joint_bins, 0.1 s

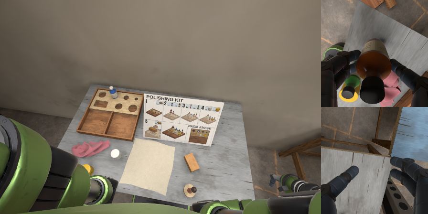R joints 74 -15 133 33 -110 102, 190 -481 162, -13 -13 -98, -95 -26 16, 53, tips 0 -36 146, 12 34 146, -12 34 146. L joints 87 -4 111 36 -89 118, 167 594 99, 0 0 -100, 94 34 0, 44, tips 0 31 145, 12 -30 146, -12 -30 146. Torso joints 696. Base. Camera 99 12 887, 52 8 -85, 16 -99 0

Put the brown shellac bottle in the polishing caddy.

128 128 128 128 128 128 108 128 128 128 128 128 128 128 128 128 122 130 134 126 124 136 59 128 128 128 128 128 128 128 128 128 128 128 128 128
